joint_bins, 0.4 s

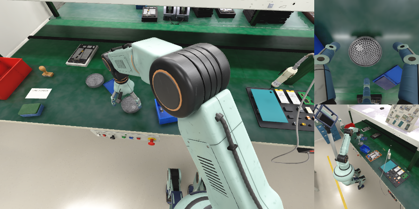R joints -42 39 75 -9 58 -13, 423 402 70, 0 0 -100, 50 86 0, 136, tips 0 -76 147, 66 38 146, -66 38 147. Torso joints 160. Base. Head 5 58. Camera 50 216 636, 53 5 -85, 9 -100 0

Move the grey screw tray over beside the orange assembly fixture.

128 129 128 128 127 128 244 128 128 128 128 128 128 128 128 128 128 128 128 128 128 128
